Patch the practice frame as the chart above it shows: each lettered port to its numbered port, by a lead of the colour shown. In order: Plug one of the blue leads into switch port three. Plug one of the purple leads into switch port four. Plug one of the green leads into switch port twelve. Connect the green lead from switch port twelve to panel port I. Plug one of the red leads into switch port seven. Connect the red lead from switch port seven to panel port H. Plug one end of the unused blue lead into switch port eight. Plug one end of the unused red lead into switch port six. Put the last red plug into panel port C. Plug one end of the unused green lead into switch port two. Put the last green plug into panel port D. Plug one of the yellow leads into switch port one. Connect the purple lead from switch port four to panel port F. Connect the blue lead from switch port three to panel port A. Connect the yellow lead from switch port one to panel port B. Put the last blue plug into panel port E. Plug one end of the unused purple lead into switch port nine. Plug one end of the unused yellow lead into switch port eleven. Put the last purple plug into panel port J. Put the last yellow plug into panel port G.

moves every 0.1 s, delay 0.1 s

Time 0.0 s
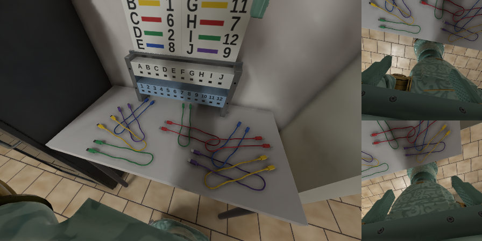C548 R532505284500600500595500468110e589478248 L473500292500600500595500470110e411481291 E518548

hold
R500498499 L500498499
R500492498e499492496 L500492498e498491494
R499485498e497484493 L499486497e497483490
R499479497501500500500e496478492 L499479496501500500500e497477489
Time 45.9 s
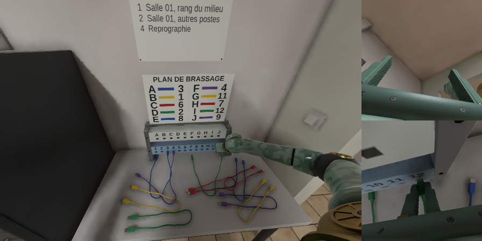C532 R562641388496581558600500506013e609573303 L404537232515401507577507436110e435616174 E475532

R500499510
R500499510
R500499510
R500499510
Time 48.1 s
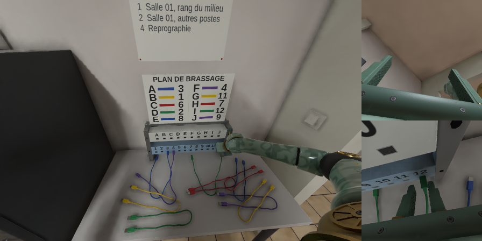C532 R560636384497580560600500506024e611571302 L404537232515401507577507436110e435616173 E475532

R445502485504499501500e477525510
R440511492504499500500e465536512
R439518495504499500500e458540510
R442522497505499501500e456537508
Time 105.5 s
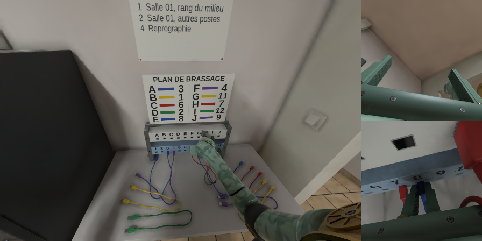C532 R526641385496577563600500506013e562615288 L404537232515401507577507436110e435616173 E475532

hold
hold
R500499499500500500511
R500498498
R501491489
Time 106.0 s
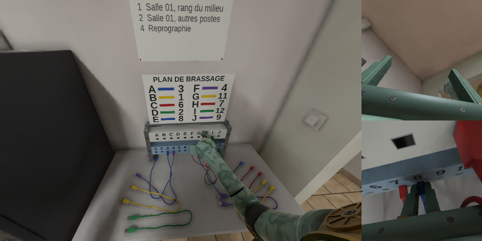C532 R526641385496577564600500506024e562615288 L404537232515401507577507436110e435616173 E475532

R501481480e503505490
R502466472
R503454467
R504445468
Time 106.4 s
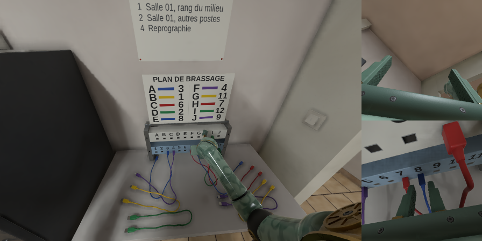C532 R526633378495577564600501506024e563616284 L404537232515401507577507436110e435616173 E475532

R506443472
R519449474
R534459474499503499500
R549476476498508499500e485501495
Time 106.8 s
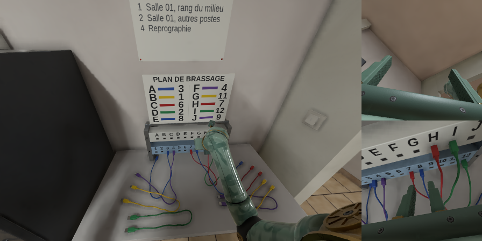C532 R532608364495577564600501506024e551618281 L404537232515401507577507436110e435616173 E475532

R558493478496514500500e494502492
R562506483495518500500
R563514489495520500500
R562521496494522500500
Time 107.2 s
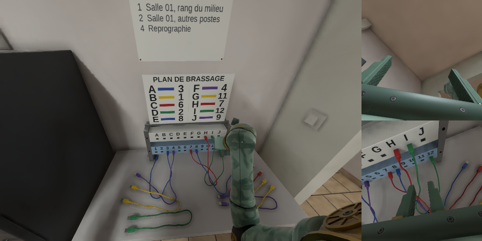C532 R555606356507580559599501486024e551619278 L404537232515401507577507436110e435616173 E475532

R561526501494522501500e527501496
R559530506495522502500e533500497
R557533510496522502500
R554537514496522502500
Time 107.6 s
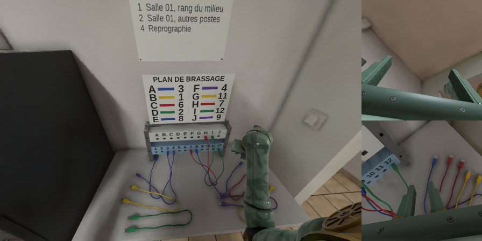C532 R580618357522585548590501456024e563619277 L404537232515401507577507436110e435616173 E475532

R550539517496521502500
R545540517496521502500e523492510
R539540516496519503500
R527534511498514502500
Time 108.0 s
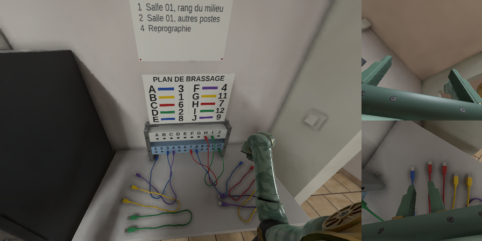C532 R600635363532589534572500431024e572616281 L404537232515401507577507436110e435616173 E475532

R515524506499509501500
R506513502
R502504501500502500500
hold
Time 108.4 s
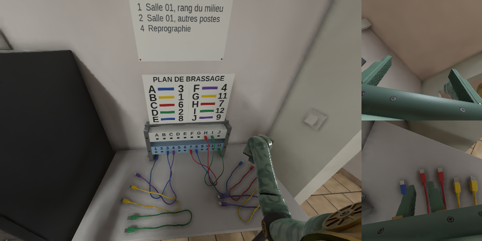C532 R606644366534590528564500423024e574615282 L404537232515401507577507436110e435616173 E475532

hold
R501506501
R503513502
R505519503500501500500
